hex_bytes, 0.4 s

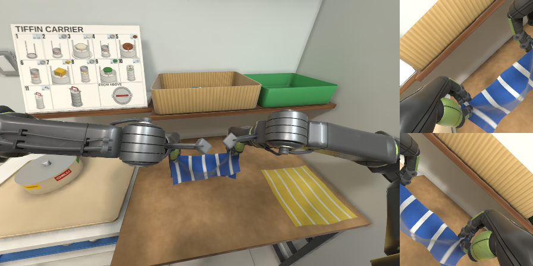R 112 313 342, -4 98 18, -26 -18 95, 0, tips 16 42 123, 25 52 125, 7 54 125, -10 43 56, -22 42 51. L -82 316 312, -1 98 18, -1 18 -98, 0, tips 17 -44 122, 23 -57 125, 6 -54 124, -10 -43 56, -22 -42 51. Base. Head -9 34. Camera 1316, 0 57 82, 100 0 0

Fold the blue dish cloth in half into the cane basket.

80F8106EB7D57F37FCFEC8008008008008008008008008008008008008008008007FF7F16F081B7FF801FF7800800800800800800800800800800800800800800800800800800800800
